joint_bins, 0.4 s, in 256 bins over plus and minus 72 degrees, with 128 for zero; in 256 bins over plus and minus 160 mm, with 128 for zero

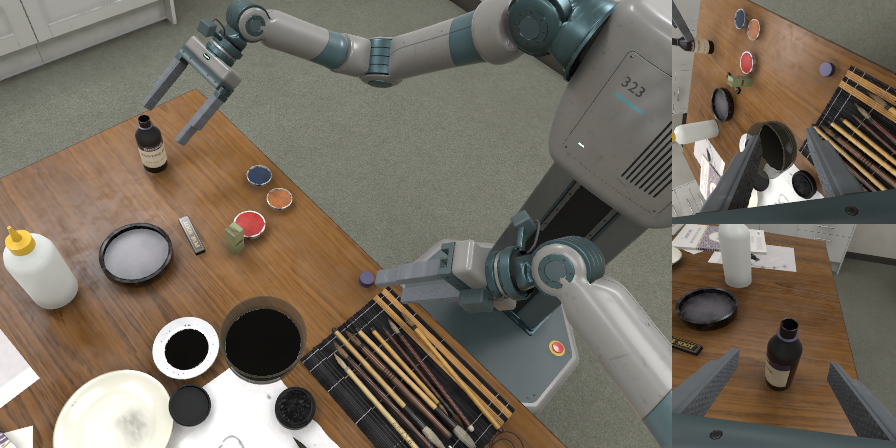R joints -5 43 39 99 61 -67 158, 558 -689 108, 81 -1 -59, -1 -100 0, 110. L joints 79 23 -87 127 -128 63 147, 505 -111 186, 31 -60 -74, -50 57 -66, 55. Torso joints 654. Camera 881 29 877, -45 -34 -82, -73 68 12

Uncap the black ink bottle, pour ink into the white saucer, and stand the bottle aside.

127 132 131 132 130 124 133 219 128 128 128 128 128 128 128 110 128
